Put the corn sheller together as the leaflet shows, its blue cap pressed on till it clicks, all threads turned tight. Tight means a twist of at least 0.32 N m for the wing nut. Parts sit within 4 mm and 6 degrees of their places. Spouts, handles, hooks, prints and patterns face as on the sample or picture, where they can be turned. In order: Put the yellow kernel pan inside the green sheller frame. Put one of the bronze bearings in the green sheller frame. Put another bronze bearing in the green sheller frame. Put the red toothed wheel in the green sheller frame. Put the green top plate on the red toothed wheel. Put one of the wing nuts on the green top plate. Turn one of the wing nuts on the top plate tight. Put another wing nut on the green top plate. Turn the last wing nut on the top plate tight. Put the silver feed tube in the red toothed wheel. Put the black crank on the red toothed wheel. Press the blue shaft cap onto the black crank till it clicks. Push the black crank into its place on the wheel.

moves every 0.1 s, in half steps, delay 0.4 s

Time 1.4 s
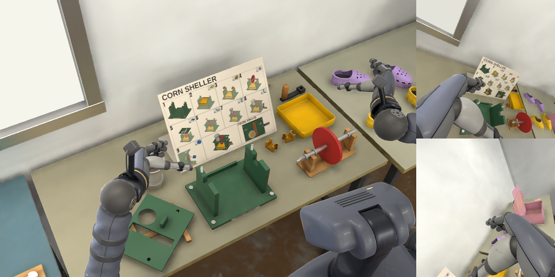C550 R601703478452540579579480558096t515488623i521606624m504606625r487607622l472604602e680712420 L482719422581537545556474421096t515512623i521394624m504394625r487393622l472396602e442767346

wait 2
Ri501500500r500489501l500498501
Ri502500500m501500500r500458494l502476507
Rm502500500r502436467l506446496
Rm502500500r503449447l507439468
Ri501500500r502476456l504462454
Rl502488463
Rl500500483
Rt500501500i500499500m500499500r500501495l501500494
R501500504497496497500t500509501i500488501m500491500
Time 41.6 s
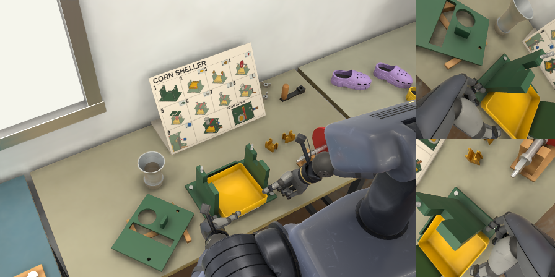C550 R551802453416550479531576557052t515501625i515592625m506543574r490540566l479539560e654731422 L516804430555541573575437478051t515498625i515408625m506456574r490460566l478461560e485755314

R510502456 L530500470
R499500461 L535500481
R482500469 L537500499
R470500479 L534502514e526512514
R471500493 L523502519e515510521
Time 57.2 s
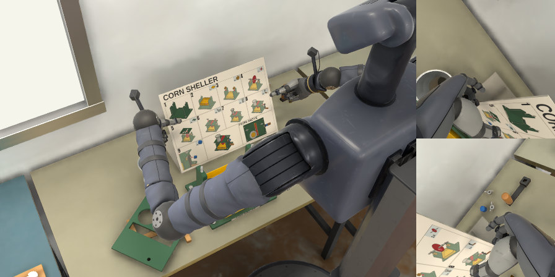C550 R562783543409541491521562576052t515501625i515592625m506543574r490540566l479539560e671722505 L471778497562550560565424498051t515498625i515407625m506456574r490460566l478461560e481742390

R516472482514474482500t500510500i500495500 L452428446510482524500
R515478486516472482500t500508500i500495500 L450428446511480528500
R518486487518472481500t500507499i501489499m500500499r500500499l500500499 L451432450509480529500
R518492487518472481500t500500499i500497500m500500501r499500500l500500499 L451436452507480529500
R516496490519474483500t501508499i501491499m500500499r500500499 L450440455508478531500
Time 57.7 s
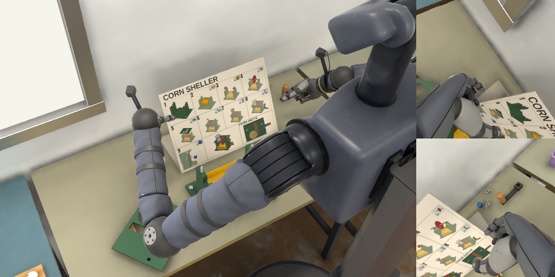C550 R569777533416551483516554582033t515513625i515578625m506543574r490540566l479539560e679714504 L465761485549554568574432500051t515498625i515407625m506456574r490460566l478461560e477738377

R514502490519474485500t500499500i500504500m500500501r500500501l500500501 L450442457508478531500e494474458
R516508490519474485500i500503500 L450442457506478532500
R516516488521472487500 L450442457504478532500
R516524488522472488500 L452442456501478531500
R516534488522474488500 L450440455499480531500
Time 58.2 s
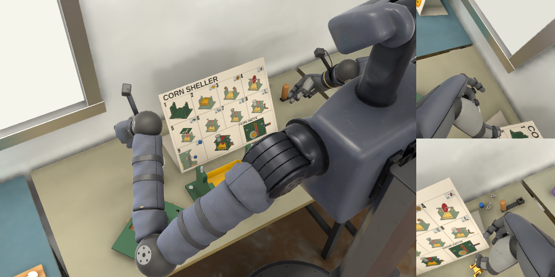C550 R575775530433570473500535593018t515523624i516569625m506543574r490540565l479539559e682706506 L448742471515558580590458513051t515498625i515407625m506456574r490460566l478461560e474730360

R514542488522474490500e498506499 L449438453499480531500e492470475
R513554486523474492500 L450438455499480529500e490470478
R511564487523474492500 L453442458498482525500e492474483
R509576487521478493500 L466458469498486517500e493482489
R506578490519482495500 L481474482498492511500
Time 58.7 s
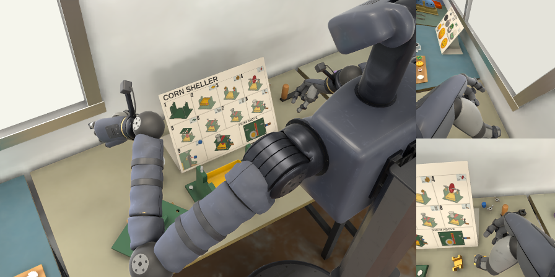C550 R579781527448581474480519596024t515520624i515574625m506543575r490540566l478539560e682705505 L434727459485557581594483530051t515498625i515407625m506456574r490460566l478461560e473725354

R502562493514486499500 L492488492
R501538498 L497496497
R500516500502498500500
hold
hold
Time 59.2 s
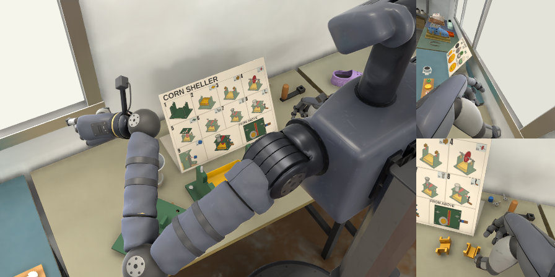C550 R582801524458589480460502592024t515520624i515574625m506543575r490540566l478539560e680714503 L424715451465553577591500541051t515498625i515407625m506456574r490460566l478461560e471719349

hold
R498510500
R496522499
R493530496
R491532496502502500500t500504500i500497500
R493530498t500512500i500489500
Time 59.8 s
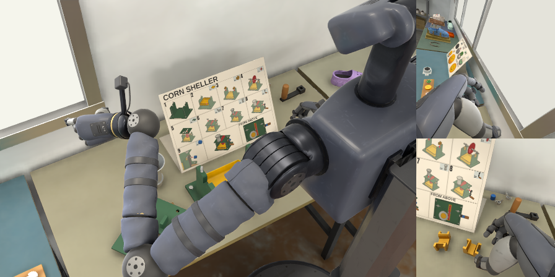C550 R582804524458589481458500591024t515520624i515574625m506543575r490540566l478539560e679718501 L424715450465553577591500541051t515498625i515407625m506456574r490460566l478461560e471718349

R493524498i500489500
Rt500510500i500490500
R500504500t501509498i501490497m500500499r500500499l501500499
Rt503525490i504475489m500500497r500500497l501500497
Rt505538481i508463479
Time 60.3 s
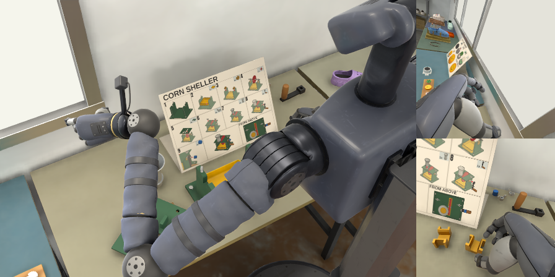C550 R580812523458589482459500591018t515524624i515570625m506543575r490540566l478539560e676724499 L424715450465553577591500541051t515498625i515407625m506456574r490460566l478461560e471719349

Rt505539480i508462479m500500497r500500497l501500497
Rt505541480i508461479m500500497r500500497l501500497
R500498500m500500497r500500497
R500488500m500500497r500500497l500500498
R500474500i508461478m500500497r500500497l500500498
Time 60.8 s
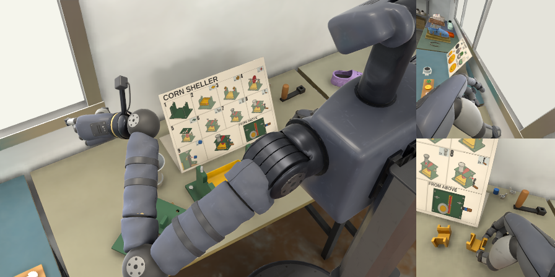C550 R580813523459589482459500591008t515530624i515563625m506543572r490540564l479539557e675725499 L424715450465553577591500541051t515498625i515407625m506456574r490460566l478461560e471719349

R500460500500498500500
R500446498498496500500m500500497r500501497l500501498
R497434497498494500500e512450526
R492426494500490500500m500500497
R483414488500482500500m500501498r499501499l500501499
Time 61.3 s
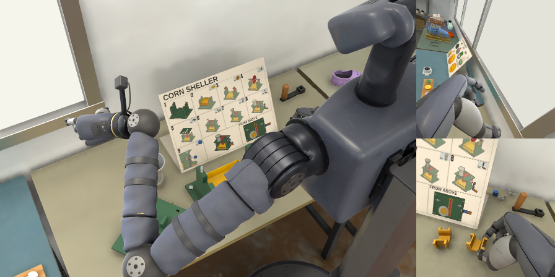C550 R580810523459589482459500591008t515531624i515564625m507544568r490540559l479539554e676724499 L424715451465553577591500541051t515498625i515407625m506456574r490460566l478461560e471719349

R475408481500476500500
R467408475500474500500
R461412468498472500500m500501499r500502499l500501499 L500500500
R451420460498468500500
R443430454500466500500
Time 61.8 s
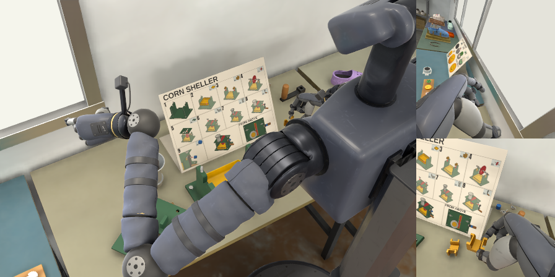C550 R576787520462589476447500585009t515531624i515564625m507544564r490541557l478541552e680708507 L424715451465553577591500541051t515498625i515407625m506456574r490460566l478461560e471719349

R436440448500466500500e455492536
R431448445500464500500
R428456443500464500500
R428464441498464500500
R426470440498464500500
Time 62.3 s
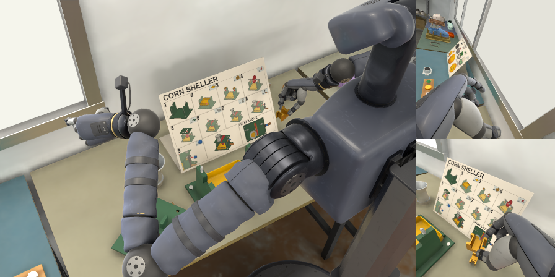C550 R565768510470589467427500568009t515531624i515564625m507545563r490543556l478542551e676702512 L424715451465553577591500541051t515498625i515407625m506456574r490460566l478461560e471719349

R425478438500464500500e406504535
R425484438500464502500
R425490438500466502500
R425496438500466500500
R425500438500464500500
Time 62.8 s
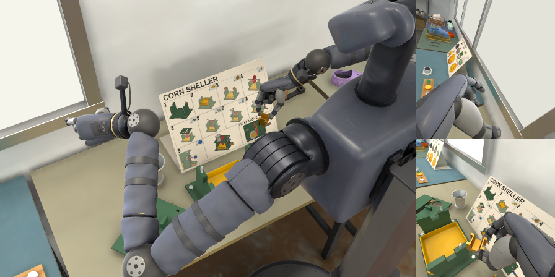C550 R545758493483589458408500539009t515531624i515564625m507545563r490543556l478542551e656703523 L424715451465553577591500541051t515498625i515407625m506456574r490460566l478461560e471718349

R426504440498464500500
R428510440498466500500e394506489
R432518442500466502500e398510480
R435524446500464502500
R440532449500464500500
